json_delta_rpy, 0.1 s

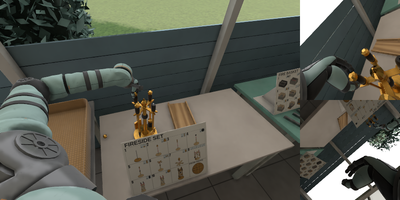R 460 -438 438, 97 -26 -2, 26 96 -5, 16, tips 13 25 105, 20 54 105, 6 53 105. L 495 410 336, -1 0 -100, -94 -35 1, 27, tips 13 -19 104, 20 -59 105, 5 -59 105. Base. Head 32 44. Camera 64 44 830, 61 38 -69, 53 -85 0

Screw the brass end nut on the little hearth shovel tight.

{"left": {"position": {"x": 0.4, "y": 0.1, "z": -0.1}, "rotation": {"roll": -0.1, "pitch": -0.2, "yaw": 5.9}, "grip": 0.25, "thumb": {"thumb_x": 0.1, "thumb_y": -2.2, "thumb_z": 0.0}, "index": {"index_x": 0.0, "index_y": 2.5, "index_z": 0.0}, "middle": {"middle_x": 0.0, "middle_y": 2.5, "middle_z": 0.0}}}
